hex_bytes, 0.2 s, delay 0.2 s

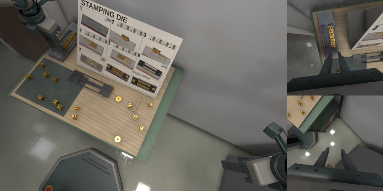R 343 510 -33, 0 100 1, 98 0 18, 50. L -333 624 448, 0 100 2, 91 1 -41, 25. Base. Camera 717, 10 94 34, 99 -10 0

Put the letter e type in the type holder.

8038058048008008009BF775AA88037FF8129CCCE0800800800
